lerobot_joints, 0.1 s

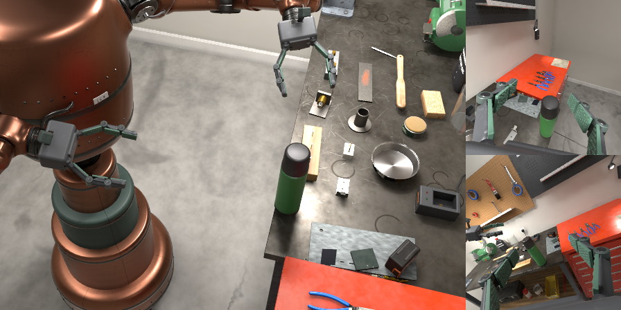R joints 25 32 -14 140 -128 61 20, 438 24 395, 57 80 -19, 77 -60 -21, 110. L joints -21 60 46 109 -77 58 -44, 462 513 406, 86 -34 -38, -43 -88 -21, 110. Torso joints 563. Camera 1182 -180 1360, -52 34 -79, 52 86 3
{"right_j1.pos": 24.8, "right_j2.pos": 31.6, "right_j3.pos": -13.6, "right_j4.pos": 139.5, "right_j5.pos": -128.1, "right_j6.pos": 60.6, "right_j7.pos": 19.6, "right_grip.pos": 80, "left_j1.pos": -21.4, "left_j2.pos": 60.2, "left_j3.pos": 45.9, "left_j4.pos": 109.2, "left_j5.pos": -77.3, "left_j6.pos": 58.2, "left_j7.pos": -44.4, "left_grip.pos": 80, "t1.pos": 562.6}

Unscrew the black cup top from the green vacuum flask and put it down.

{"right_j1.pos": 26.3, "right_j2.pos": 26.7, "right_j3.pos": -22.5, "right_j4.pos": 135.5, "right_j5.pos": -135.9, "right_j6.pos": 60.4, "right_j7.pos": 17.8, "right_grip.pos": 80, "left_j1.pos": -20.0, "left_j2.pos": 68.9, "left_j3.pos": 40.0, "left_j4.pos": 108.3, "left_j5.pos": -81.5, "left_j6.pos": 59.9, "left_j7.pos": -43.0, "left_grip.pos": 80, "t1.pos": 562.6}
